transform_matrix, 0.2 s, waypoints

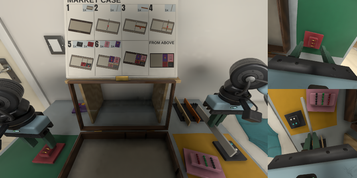R 486 -304 106, 2 0 -100, 1 100 0, 5. L 428 322 69, 0 1 -100, 5 100 0, 60. Base. Head 0 32. Camera 237 0 418, 85 0 -53, 0 -100 0
right matrix: -1.000 0.013 0.017 0.486 0.013 1.000 0.002 -0.304 -0.017 0.002 -1.000 0.106; gripper: 0.005
left matrix: -0.999 0.047 -0.003 0.428 0.047 0.999 0.005 0.322 0.004 0.005 -1.000 0.069; gripper: 0.060
base: 0.000 0.000 0.000
head: 0.000 0.560

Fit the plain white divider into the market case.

right matrix: -1.000 0.005 0.000 0.441 0.005 1.000 0.009 -0.274 0.000 0.009 -1.000 0.108; gripper: 0.000
left matrix: -0.999 0.046 -0.002 0.428 0.046 0.999 0.008 0.322 0.002 0.008 -1.000 0.069
head: -0.001 0.561
